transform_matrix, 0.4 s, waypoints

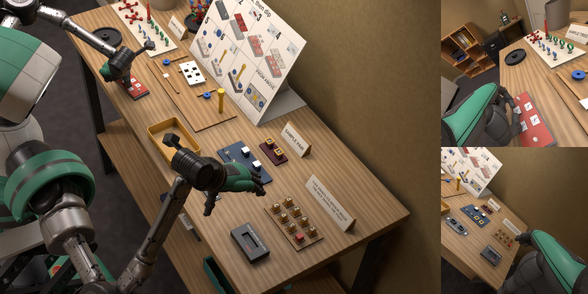R 365 -472 261, 0 0 -100, 100 0 0, 96, tips 15 -12 123, 21 106 124, 4 106 125, -13 107 122, -28 104 102. L 493 227 21, 17 1 -99, 1 -100 -1, 5, tips 17 -33 107, 18 -59 108, 7 -46 62, -11 -43 55, -22 -42 51. Base. Camera -129 -1064 1292, 41 52 -75, 79 -61 1
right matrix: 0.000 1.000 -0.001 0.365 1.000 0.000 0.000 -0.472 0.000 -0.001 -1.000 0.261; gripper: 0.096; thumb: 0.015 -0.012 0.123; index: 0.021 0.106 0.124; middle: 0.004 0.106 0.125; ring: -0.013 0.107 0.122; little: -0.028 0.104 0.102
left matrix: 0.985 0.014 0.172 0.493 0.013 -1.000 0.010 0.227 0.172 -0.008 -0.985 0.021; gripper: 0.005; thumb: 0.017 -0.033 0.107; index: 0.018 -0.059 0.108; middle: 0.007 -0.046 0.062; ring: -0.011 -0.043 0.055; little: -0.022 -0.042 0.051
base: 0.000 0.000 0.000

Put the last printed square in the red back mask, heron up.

right matrix: 0.000 1.000 0.000 0.365 1.000 0.000 0.000 -0.472 0.000 0.000 -1.000 0.262
left matrix: 0.985 -0.012 0.172 0.490 -0.013 -1.000 0.006 0.226 0.172 -0.008 -0.985 0.010; gripper: 0.000; thumb: 0.017 -0.038 0.104; index: 0.019 -0.052 0.104
